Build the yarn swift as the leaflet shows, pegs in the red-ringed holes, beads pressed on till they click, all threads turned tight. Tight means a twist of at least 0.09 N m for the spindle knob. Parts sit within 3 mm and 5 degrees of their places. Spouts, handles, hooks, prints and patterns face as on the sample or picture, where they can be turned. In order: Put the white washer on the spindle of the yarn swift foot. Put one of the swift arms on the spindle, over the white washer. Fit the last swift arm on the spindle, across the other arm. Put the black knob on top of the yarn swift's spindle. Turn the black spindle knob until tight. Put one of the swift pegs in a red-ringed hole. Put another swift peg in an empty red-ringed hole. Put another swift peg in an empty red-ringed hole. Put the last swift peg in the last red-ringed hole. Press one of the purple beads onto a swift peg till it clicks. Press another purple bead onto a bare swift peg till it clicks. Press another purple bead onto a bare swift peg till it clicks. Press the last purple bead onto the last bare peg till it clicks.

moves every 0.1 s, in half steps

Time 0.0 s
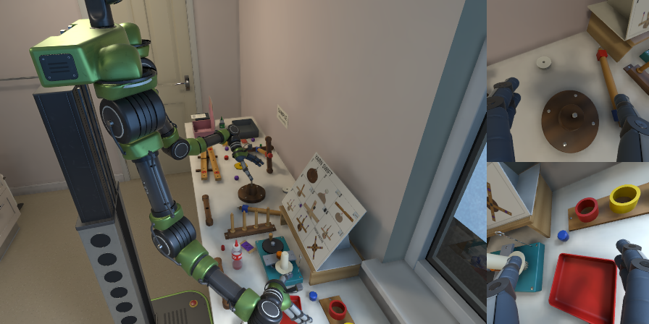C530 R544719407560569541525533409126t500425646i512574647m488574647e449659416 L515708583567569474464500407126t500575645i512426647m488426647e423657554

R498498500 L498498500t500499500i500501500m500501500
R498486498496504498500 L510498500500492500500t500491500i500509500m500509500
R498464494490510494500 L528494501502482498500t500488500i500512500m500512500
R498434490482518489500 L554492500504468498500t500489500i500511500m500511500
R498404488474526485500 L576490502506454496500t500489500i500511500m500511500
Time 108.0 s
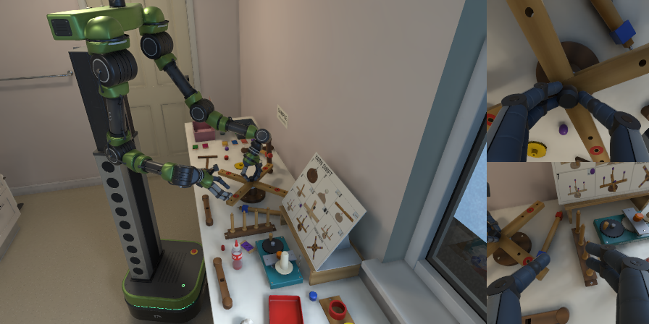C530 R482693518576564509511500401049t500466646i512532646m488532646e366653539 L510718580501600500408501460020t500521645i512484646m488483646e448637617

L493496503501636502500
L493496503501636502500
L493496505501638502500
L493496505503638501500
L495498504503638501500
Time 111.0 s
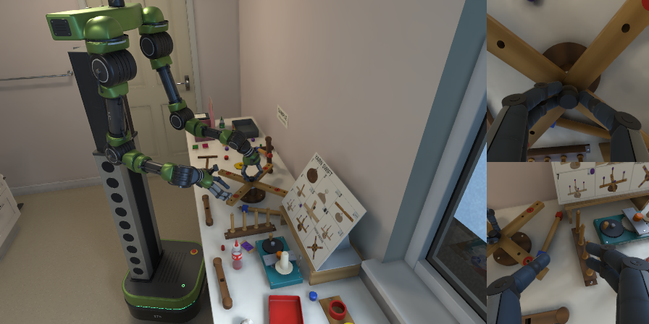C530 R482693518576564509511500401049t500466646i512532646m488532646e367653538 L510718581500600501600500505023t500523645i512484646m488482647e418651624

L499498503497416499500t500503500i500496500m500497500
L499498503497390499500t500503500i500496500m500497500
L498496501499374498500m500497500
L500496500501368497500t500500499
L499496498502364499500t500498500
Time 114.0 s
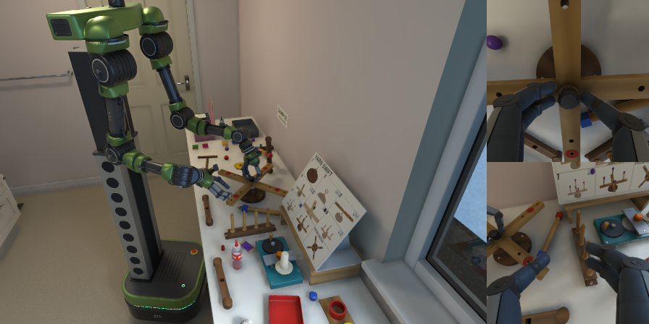C530 R482693518576564509511500401049t500466646i512532646m488532646e367653538 L510718581500600500579500439033t500526645i512476646m488475647e418652627

L499498498
hold
hold
hold
Lt500496500i500505500m500506499
L496498501500502500500
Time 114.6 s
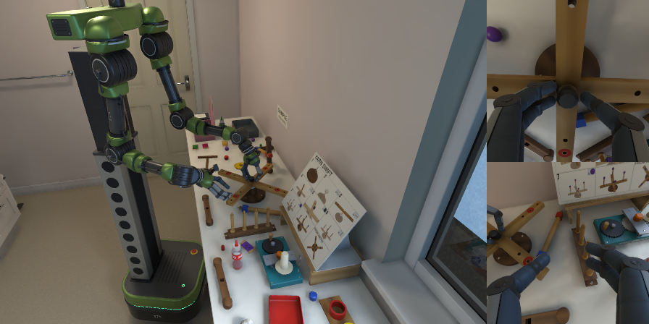C530 R482693518576564509511500401049t500466646i512532646m488532646e367653538 L510718581500600500582499443030t500524645i512477646m488477647e418652627

L497498503500506500500m500506500
L499500503500510500500t500496500i500505500m500505500
L498500501500522500500t500501500i500505500m500504500
L498500501500540500500m500499500
L498500501500574500500i500505500m500499500
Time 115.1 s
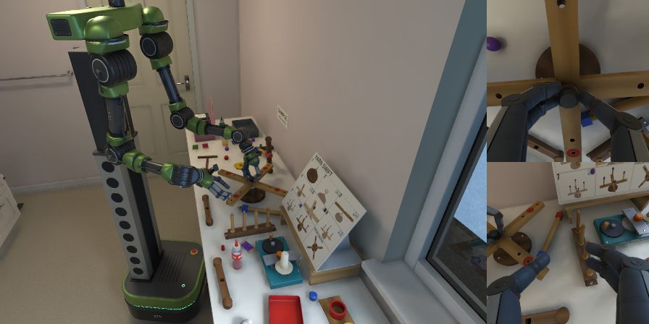C530 R482693518576564509511500401049t500466646i512532646m488532646e367653538 L510718581500600500572500430024t500524645i512483647m488481647e418652628

L498500501500604500500t500496499i500501499m500503499
L497498499500624500500t500490497i500504498m500508497
L499498498500634500500
L497498499498636501500t500492498i500503499m500505499
L497498499498638501500t500491498i500505499m500505499
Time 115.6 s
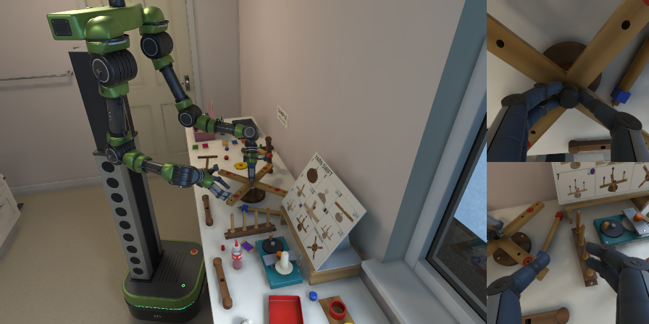C530 R482693518576564509511500401049t500466646i512532646m488532646e367653538 L510718581500600501491501400021t500522645i512484646m488483646e429648626

L496498500498636501500t500490497i500506498m500507498
L496498500498636501500t500489496i500508497m500508497
L494498500498636501500t500488496i500509497m500510497
L494498500501636502500t500487495i500510496m500511496
L494496502501636502500t500487496
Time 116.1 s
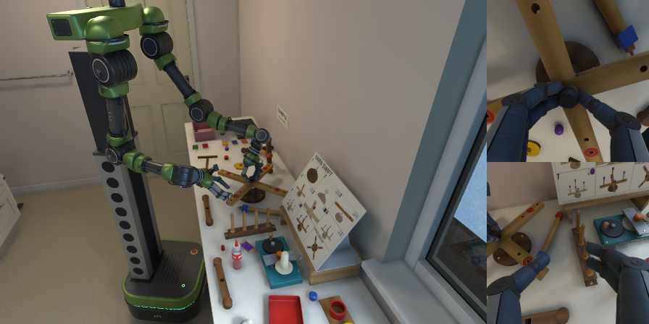C530 R482693518576564509511500401049t500466646i512532646m488532646e366653538 L510718580501600500412501453020t500521644i512484646m488483646e445639619

L494496502501636502500
L493496503501636502500
L493496503501636502500
L493498505501636502500t500489497i500510497m500510497
L495496504501638502500t500488496i500512496m500512496
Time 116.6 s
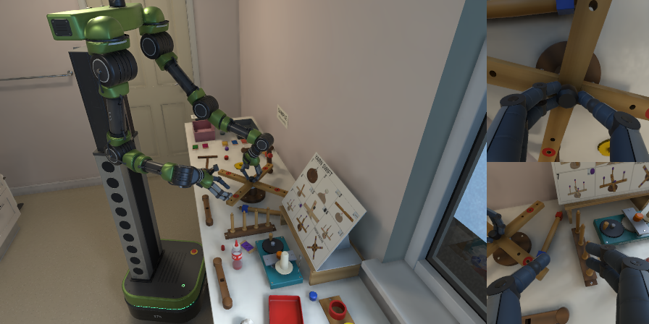C530 R482693518576564509511500401049t500466646i512532646m488532646e366653539 L510718580501600499411501547021t500520645i512482647m488483646e453631610

L495498504503638501500
L496498500500464500500i500515495m500510497
Lt500489496i500516494
hold
hold
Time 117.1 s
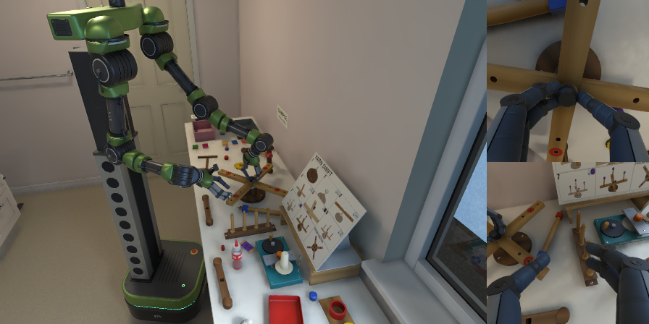C530 R482693518576564509511500401049t500466646i512532646m488532646e366653539 L510718581501600500410501544019t500520644i512482647m488484646e452631609

L496498500
L496498500498502501500
L496498500499516498500
L496498500499528498500
L496498500499534498500
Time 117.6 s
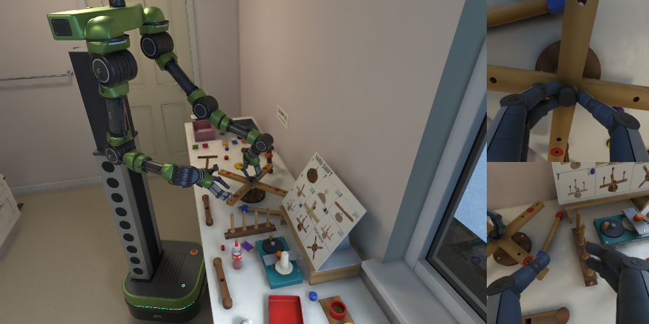C530 R482693518576564509511500401049t500466646i512532646m488532646e366653539 L510718581501600500414501550019t500520644i512482647m488484646e452631609

L496498500500538500500
L496498500500538500500
L494498500500534500500
hold
hold
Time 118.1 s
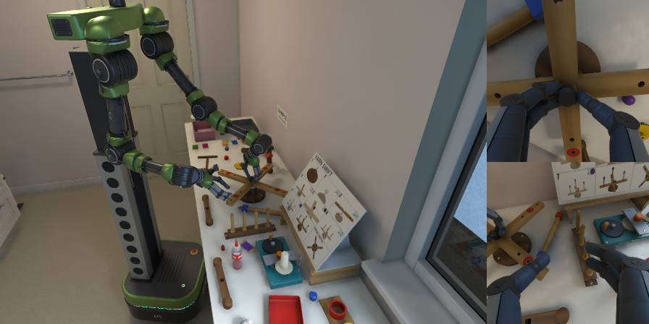C530 R482693518576564509511500401049t500466646i512532646m488532646e366653539 L510718581501600500426501568019t500519644i512481647m488484646e451632608

hold
hold
L496498501500500500500
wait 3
Lt500491497i500514495m500508497
Lt500496499i500507498m500504499
Lt500501500i500499500m500499500
Lt500502500i500498500m500498500
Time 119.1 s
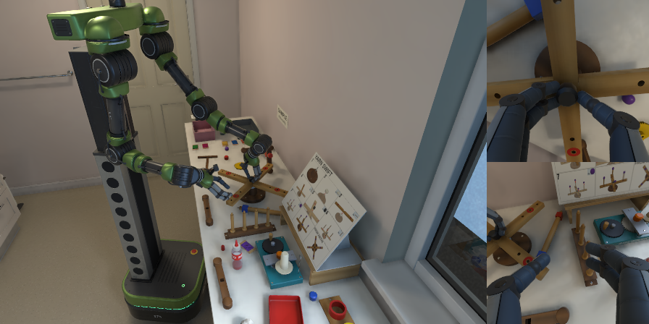C530 R482693518576564509511500401049t500466646i512532646m488532646e366653539 L510718581501600500427500568021t500520645i512480647m488484646e451631607

L496498501t500503500i500498500m500497500
Lt500504500i500497500m500496500
Lt500508501i500492500m500488500
Li500491499m500487500
Li500494500
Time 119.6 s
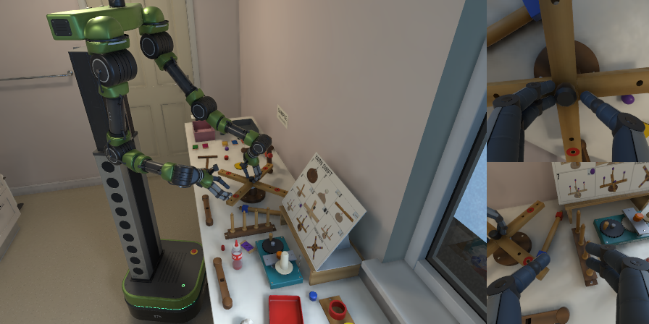C530 R482693518576564509511500401049t500466646i512532646m488532646e366653539 L510718581501600500427500568037t500527645i512472647m488474647e451631608

Li500498499m500497500
Lt500501500
Lt500501500i500501500
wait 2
R502500499502504510500t500507500i500495501m500495501 L496494501497512499500
R507502497501510521500t500512500i500489501m500489501 L496492500497524499500
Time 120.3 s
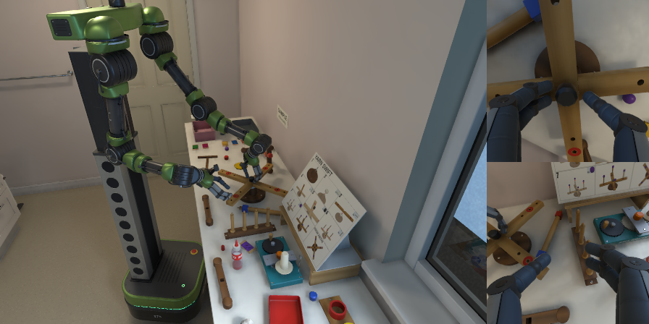C530 R482693518574566508510501401044t500469646i512530647m488531647e367653538 L510718581501600499429501570042t500530645i512471647m488471647e451632608

R513502495502516535500t500504499i500498500m500498500 L496486500498540501500
R519504495505520547500t500514495i500489497m500489497 L497480499500552500500
R522506492506524555500t500503500i500495500m500495500 L496478501502560499500
R524508491505524560500t500512497i500490498m500490498 L498476501502564499500
R527512488506526562500t500498502i500500501m500500501 L499476503502566499500
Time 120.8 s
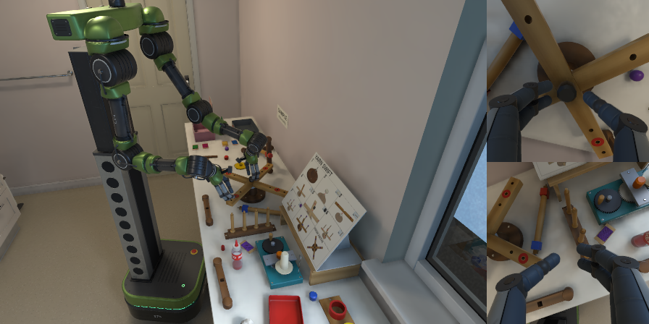C530 R486696516547588502494505400019t500482644i512519646m488519646e377655531 L509714581501600499461501592042t500530645i512471647m488471647e445636608

R535514485508526561500t500505499i500496499m500495499 L499476503500568500500
R549524477510526560500t500495502i500502501m500502501 L497476503499568498500
R563530468511524558500 L497476503499564498500
R567534467512520549500 L498476511497552497500
R561530469509516537500 L499476522493536494500
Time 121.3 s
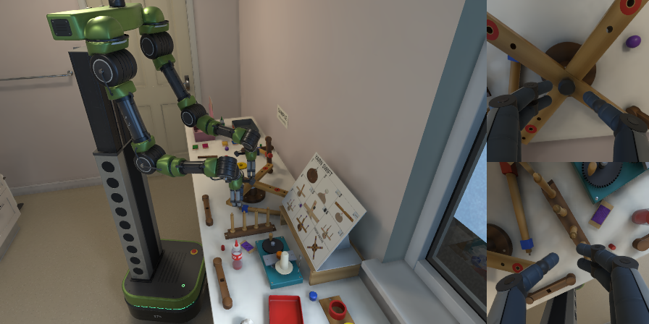C530 R497702510508600504475506403024t500479645i512520646m488520646e404653521 L510709581501600498505502600042t500530645i512471647m488471647e437642611

R539520479506512521500 L501478536488510492500
R517508489503506509500 L502478551485484488500
L502478563478462487500
L502478574475450484500
L503478578472444483500
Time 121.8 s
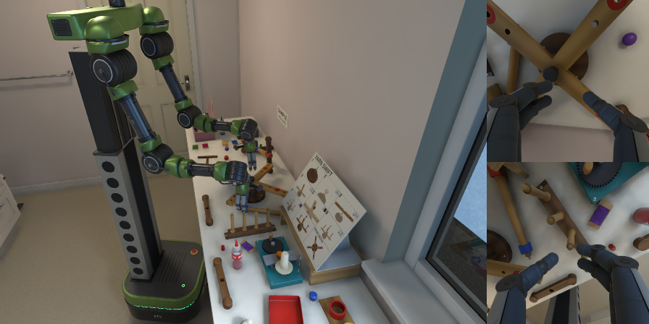C530 R500704508502600506471506405025t500478645i512520646m488520646e413650518 L511705592512598485489516598042t500530645i512471647m488471647e429648620

R499498503 L506478579472442483500
L504478580473442484500
L502476580473442484500
L497472584473440484500
L494470588473440484500
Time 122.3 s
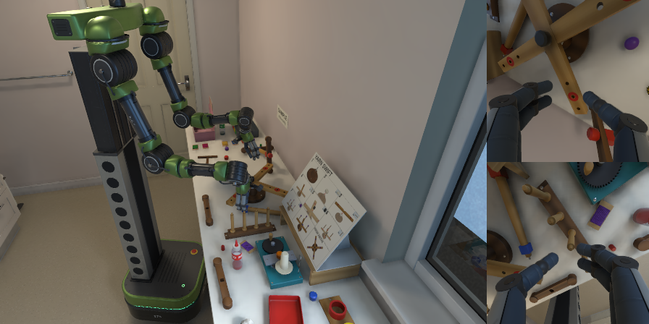C530 R501704508502600506471506404025t500478645i512520646m488520646e413650518 L512700609532591475453538580042t500530645i512471647m488471647e420652630

L490470589475440484500
L490470589475440486500
L490470587475440486500
L490468587475440486500
L488468588475440484500
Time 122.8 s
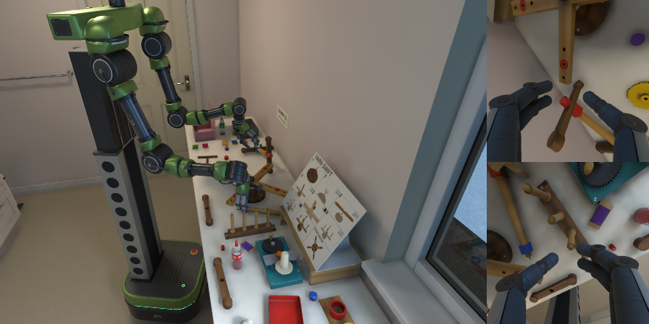C530 R501704508502600506471506404025t500478645i512520646m488520646e413650518 L511693627552582478431556545042t500530645i512471647m488471647e410654636

L485470585477444485500
L486478561483460489500
L491486533492478495500
hold
hold
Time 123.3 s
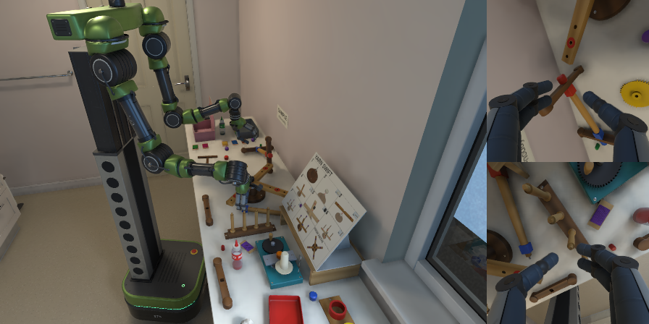C530 R501704508502600506471506404025t500478645i512520646m488520646e413650518 L509690637561577483426563524042t500530645i512471647m488471647e404655638

hold
hold
hold
L489486528492480496500
L480472556486460490500
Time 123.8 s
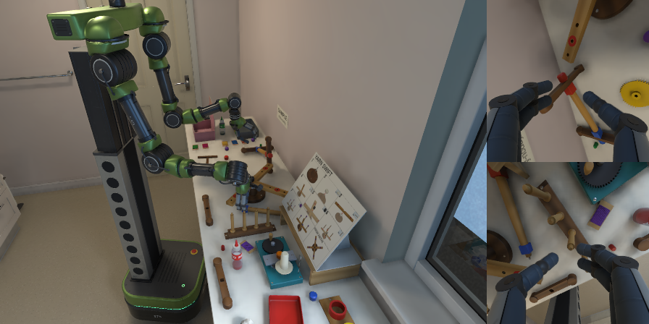C530 R501704508502600506471506404025t500478645i512520646m488520646e413650518 L509689639563576485426564518042t500530645i512471647m488471647e404655638

L472464581478444487500
R498498501498500501500 L469462588475440486500
L468462591475440486500
L465462590475440486500
L463462589474440486500
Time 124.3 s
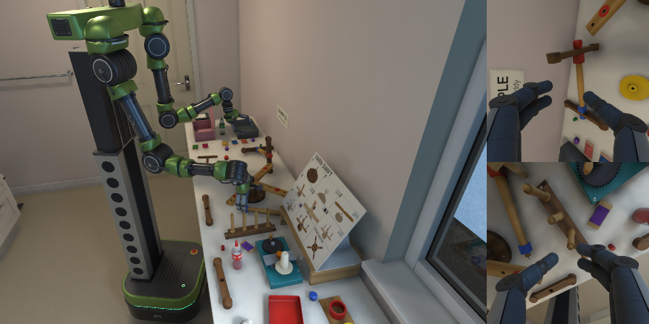C530 R501704508501600505471505404025t500478645i512520646m488520646e413650518 L503681658573568502434571476042t500530645i512471647m488471647e396655638

L458460588474440486500
L453460586473440484500
L448458585473440484500
L446458584471442485500
L446458584471442485500
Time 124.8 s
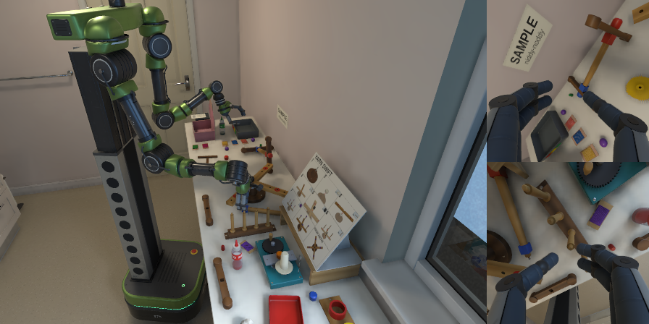C530 R501704508501600505471505404025t500478645i512520646m488520646e413650518 L494672676575563520460567438042t500530645i512471647m488471647e390655634

L445458582471442485500
L443458581470442483500
L437456577470442483500
L434454574468444482500
L432454570468444482500
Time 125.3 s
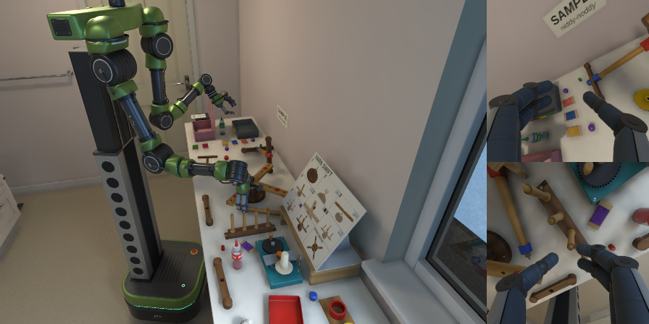C530 R501704508501600505471505404025t500478645i512520646m488520646e413650518 L481663693570561537498553415042t500530645i512471647m488471647e388655630

L430452569467446480500
L429452567467446480500
L428450565467446480500
L429450561464448479500
L427448557464448477500
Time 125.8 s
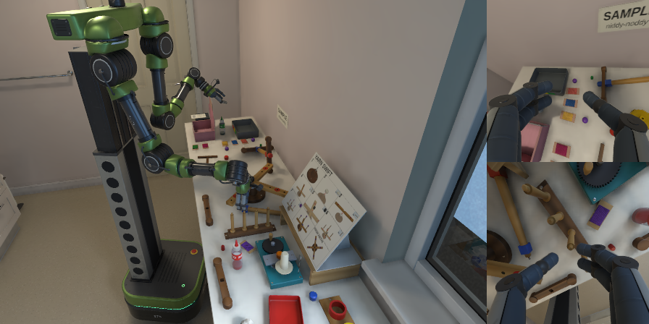C530 R501704508501600505471505404025t500478645i512520646m488520646e413650518 L467653707563562547539528412042t500530645i512471647m488471647e391655628

L428448552464450477500
L428450548466452476500
L438456540471460479500
L450464531479468482500
L469478520488480490500
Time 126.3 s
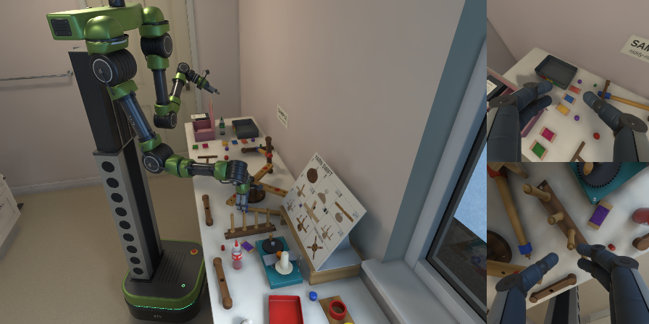C530 R501704508501600505471505404025t500478645i512520646m488520646e413650518 L454644716557564551565502424042t500530645i512471647m488471647e394655630

hold
hold
hold
hold
R497520499
R498542501
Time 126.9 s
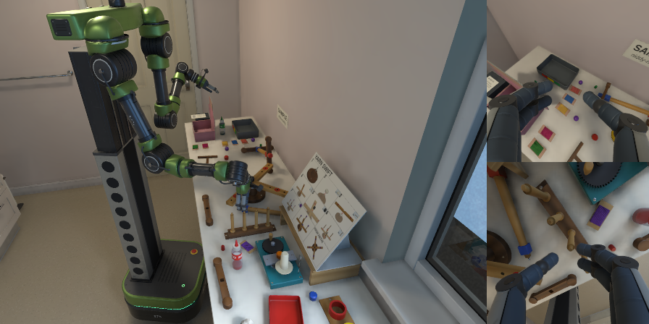C530 R501706508501600505471505404025t500478645i512520646m488520646e413650518 L453643716557564552568500426042t500530645i512471647m488471647e394655630

R498566501
R499576503502500499500
R498584501
R498584501
R498580501
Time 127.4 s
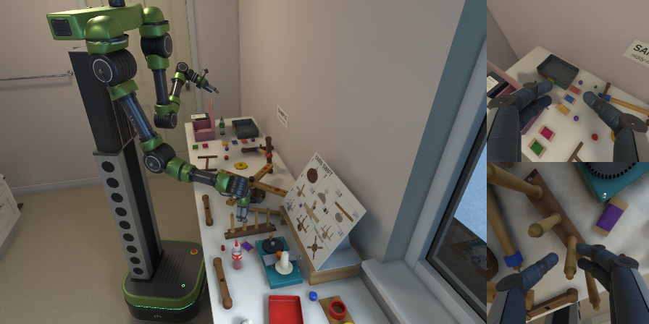C530 R501722508501600506471506404025t500478645i512520646m488520646e415650517 L453643716557564552568500426042t500530645i512471647m488471647e394655630

R498574501
R496560501
R496544501
R498524501
hold
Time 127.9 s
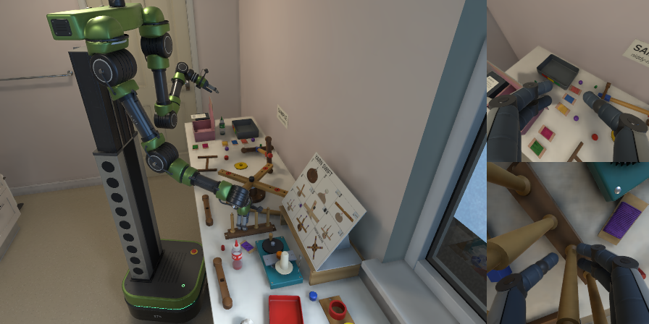C530 R501733509501600506471506404025t500478645i512520646m488520646e418648516 L453643716557564552568500426042t500530645i512471647m488471647e394655630

hold
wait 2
Rt500505500i500496500m500496500
hold
Rt500505500i500496500m500496500
Rt500505500i500496500m500495500
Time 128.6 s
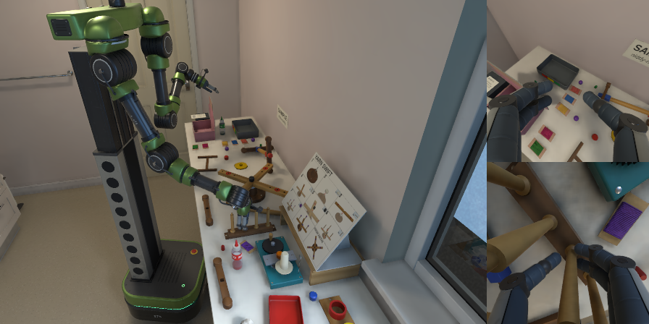C530 R501733509502600506471506404017t500483645i512517646m488517646e418648516 L453643716557564552568500426042t500530645i512471647m488471647e394655630

Rt500505500i500496500
Rt500505500i500496500m500496500
Rt500505500i500496500m500495500
Rt500505500i500496500
Rt500505500i500496500m500495500
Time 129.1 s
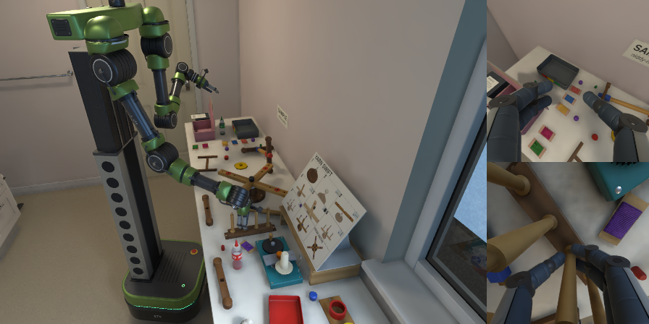C530 R501733509502600506471506404006t500489646i512512647m488512647e418648516 L453643716557564552568500426042t500530645i512471647m488471647e394655630

R498500501t500501500i500499500m500499500
Rt500504498i500497499m500496499
Rt500508496i500495498m500494497
Rt500510495i500493497m500492496
hold
R498492501t500510496i500492497m500492497
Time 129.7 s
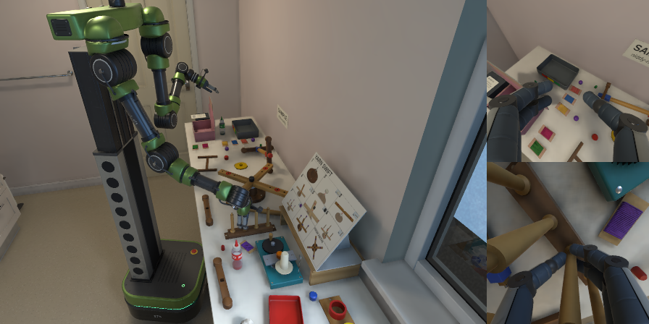C530 R501733509501600506471506404002t500491645i512511646m488510646e419648516 L453643716557564552568500426042t500530645i512471647m488471647e394655630

R498482501t500509496
R498466501
R498450501
R496434508
R493422522500496500500
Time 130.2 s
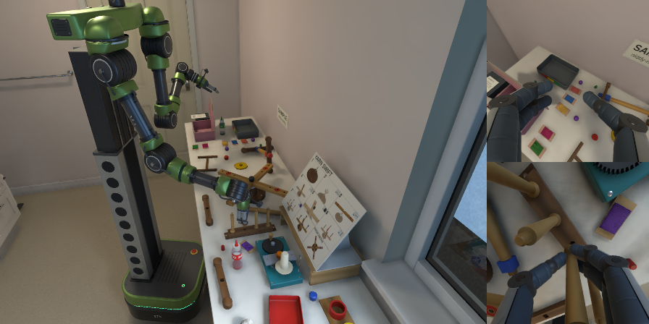C530 R501724509502600506471506404002t500491645i512511646m488510646e416649517 L453643716557564552568500426042t500530645i512471647m488471647e394655630

R486410544500492500500
R479398565500488500500
R472402591500484500500
R466418615502478499500
R461454632503476501500
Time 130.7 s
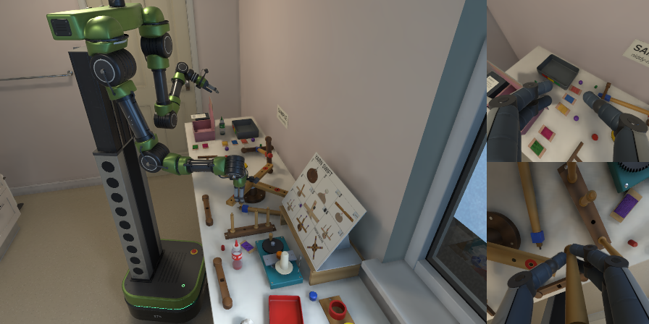C530 R496706526502600506482506402002t500491645i512511646m488510646e408652522 L453643716557564552568500426042t500530645i512471647m488471647e394655630

R460492639503474501500
R464518627501478502500
R469530605500480500500
R478526572502486499500
R487518539
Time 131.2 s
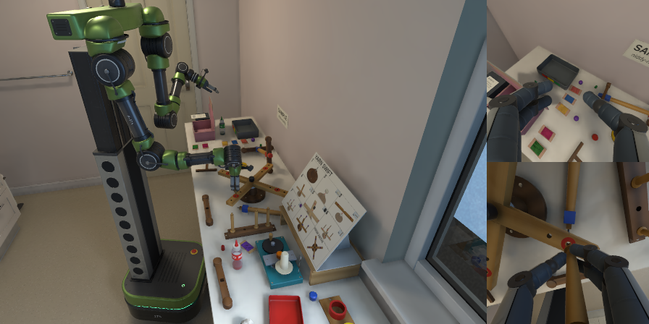C530 R490709549500600506496506400002t500491645i512511646m488510646e403654528 L453643717557564552568500426042t500530645i512471647m488471647e394655630

hold
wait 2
L497498499
hold
hold
R498500501496500501500
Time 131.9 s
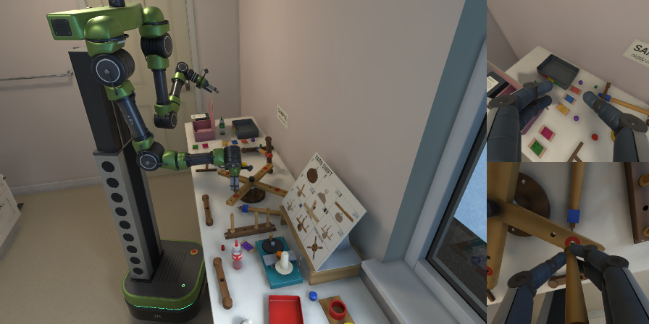C530 R490710550500600507497507400002t500491645i512511646m488510646e403654528 L453643717557564552568500426042t500530645i512471647m488471647e394655630

R500504500492500501500
R500510500487500500500
R500512500487500499500
R498514501
R498514501
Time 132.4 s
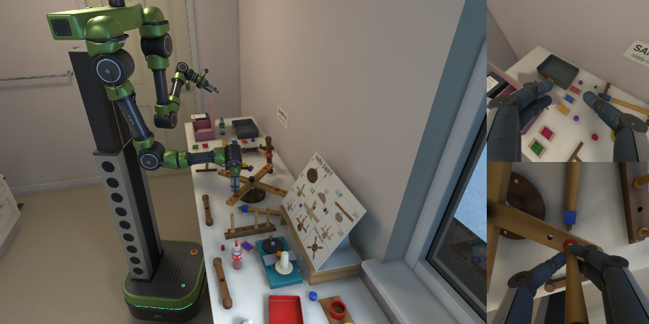C530 R490712550500600499497499400002t500491645i512511646m488510646e403653529 L453643717557564552568500426042t500530645i512471647m488471647e394655630

R497514497502500499500
R496514495505500496500
R495512493509500495500t500508497i500491496
R494512496
R497512497
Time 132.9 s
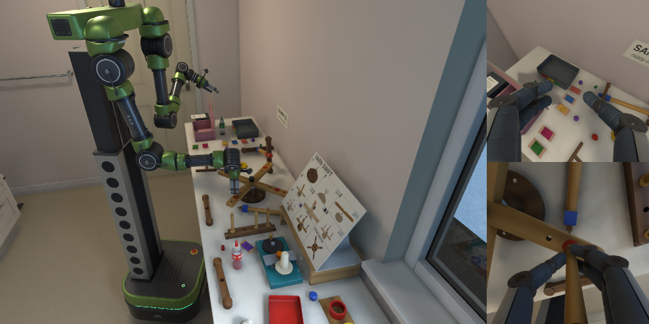C530 R490715549502600503497503400002t500491645i512511646m488510646e402654528 L453643717557564552568500426042t500530645i512471647m488471647e394655630

R497514499
R498516501
R498518501
R498520501
R497520499
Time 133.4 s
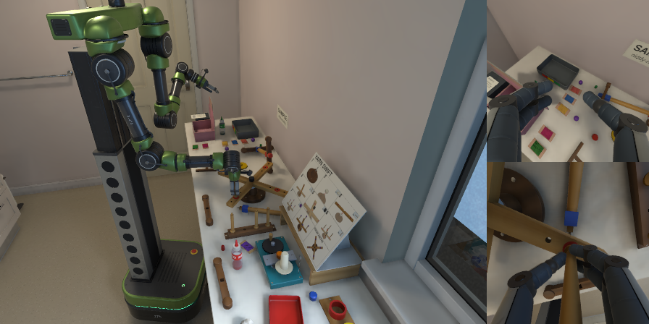C530 R490717550503600503497503400001t500491645i512510646m488510646e402654528 L453643717557564552568500426042t500530645i512471647m488471647e394655630

R497520499
R497520499
hold
R497498499t500509496i500493498
hold
